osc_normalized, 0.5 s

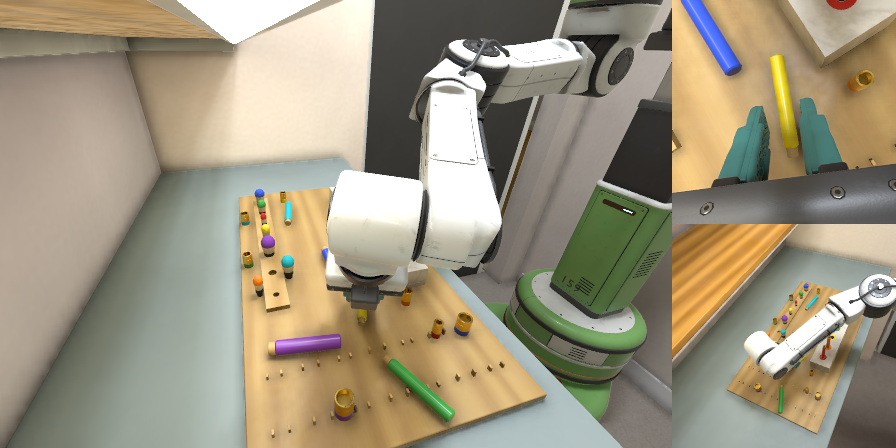R 892 215 971, -19 -47 -86, -92 38 0, 29. Camera 1030 531 1293, -24 -83 -51, -96 28 1

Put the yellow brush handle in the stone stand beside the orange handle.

[-0.003, -0.002, -0.108, 0.000, 0.000, -0.001, 0.39]
